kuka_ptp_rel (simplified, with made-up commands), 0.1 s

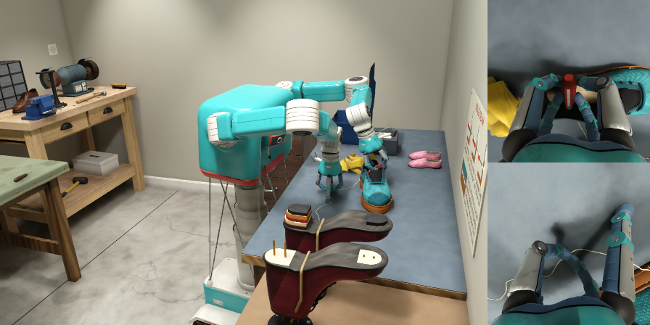R joints 106 36 -101 113 97 -62 81, 367 -68 7, -2 -1 -100, 98 22 -2, 0, tips 0 -4 111, 84 0 118, 0 5 111, -82 0 119. L joints 99 27 -80 89 -105 90 51, 519 38 85, 35 15 -92, 81 -54 22, 26, tips 0 21 123, 18 0 124, 0 -18 122, -19 0 122. Torso joints 322. Base. Camera 759 -1400 668, -45 81 -36, 88 46 -6

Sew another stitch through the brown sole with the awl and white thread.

R: PTP_REL {A1 -0.23, A2 0.60, A3 0.07, A4 -0.53, A5 0.26, A6 -0.24, A7 -2.07}
L: GRIP(11.2)
